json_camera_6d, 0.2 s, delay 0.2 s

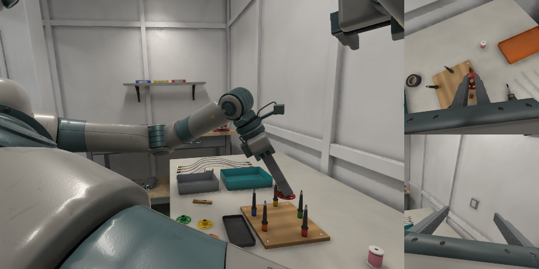R 328 -169 338, 68 -8 73, 73 0 -69, 128. L 219 142 559, 51 85 7, -16 18 -97, 17. Camera 394, -3 -98 -18
{"right": {"position": [0.328, -0.169, 0.338], "rotation": [-0.056, -0.997, -0.055, 0.727, -0.003, -0.686], "gripper": 0.128}, "left": {"position": [0.219, 0.142, 0.559], "rotation": [0.843, -0.488, -0.225, -0.157, 0.177, -0.972], "gripper": 0.017}}

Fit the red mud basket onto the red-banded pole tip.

{"right": {"position": [0.329, -0.169, 0.338], "rotation": [-0.057, -0.997, -0.055, 0.728, -0.004, -0.686], "gripper": 0.128}, "left": {"position": [0.272, 0.158, 0.556], "rotation": [0.841, -0.492, -0.227, -0.157, 0.179, -0.971], "gripper": 0.000}}
